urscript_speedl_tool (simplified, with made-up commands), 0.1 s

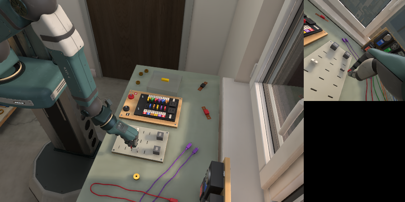R -85 757 468, 8 100 -3, 93 -9 -35, 0, tips 15 39 124, 17 54 126, 7 45 64. Base. Camera 1533, 0 73 68, 100 1 0

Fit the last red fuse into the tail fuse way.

speedl(in_tool([0.000, 0.000, 0.000, 0.00, 0.00, 0.00]), a=5)
rq_move(255)
set_thumb([0.000, 0.000, 0.000])
set_index([0.000, 0.000, 0.000])
set_middle([0.000, 0.000, 0.000])
set_base([-0.219, 0.000, 0.01])
